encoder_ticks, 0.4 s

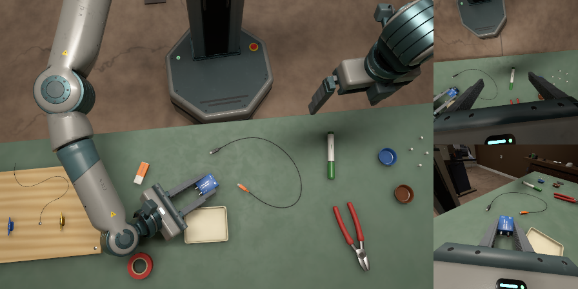R joints 77 27 -93 44 -33 91 -107, 679 -140 870, -40 78 -49, 89 46 0, 39. L joints 101 39 -81 106 -78 103 -112, 570 194 1060, 0 0 -100, 0 100 0, 128. Torso joints 655. Camera 782 -118 1692, -25 3 -97, 15 99 -1
2929,2359,992,2552,1677,3085,830,39,3192,2496,1128,3252,1163,3217,779,128,655

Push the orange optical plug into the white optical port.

2953,2418,1003,2643,1717,2999,900,29,3190,2458,1088,3191,1184,3183,807,81,656
